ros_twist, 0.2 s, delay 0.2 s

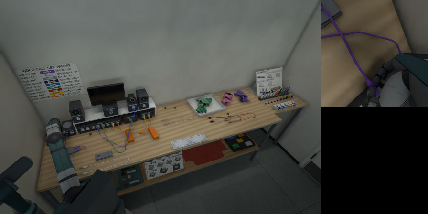R 638 -387 37, -12 -63 -77, 59 57 -56, 1, tips 20 35 106, 20 57 109, 7 45 63. Base. Camera -524 179 1282, 31 -69 -66, -90 -43 3

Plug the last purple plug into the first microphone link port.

twist: {linear: {x: -0.014, y: 0.012, z: 0.013}, angular: {x: 0.00, y: 0.00, z: 0.00}}
gripper: {position: 0.017}
thumb: {thumb_x: -0.005, thumb_y: -0.016, thumb_z: 0.000}
index: {index_x: -0.005, index_y: 0.020, index_z: -0.001}
middle: {middle_x: 0.000, middle_y: -0.001, middle_z: 0.024}
cmd_vel: {linear: {x: 0.000, y: 0.000}, angular: {z: 0.00}}
